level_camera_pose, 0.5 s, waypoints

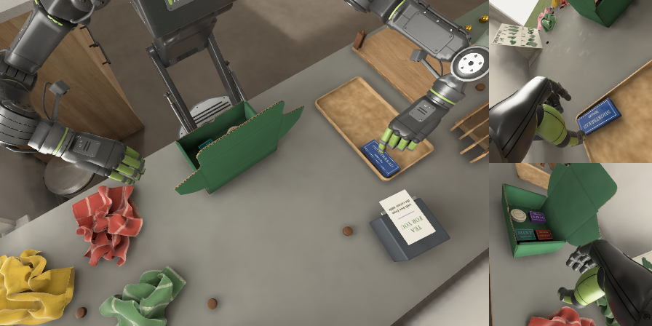R -313 567 245, 8 100 -1, 98 -8 -19, 41, tips 15 19 124, 21 75 125, 4 75 125, -13 76 122, -27 78 109. L 349 630 318, 9 99 -14, 86 0 51, 41, tips 15 -8 124, 15 -85 125, 6 -44 74, -10 -40 66, -21 -39 59. Base. Camera 741, -6 92 39, 100 6 0
R422642311508600499598492481041t500500500i500500500m500500500r500500500l500500500 L587658329509599486586500551041t500500500i500500500m500500500r500500500l500500500 B500500500

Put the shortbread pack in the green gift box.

L589676330516595474586500552031t500495500i500504500m500500499l500499499
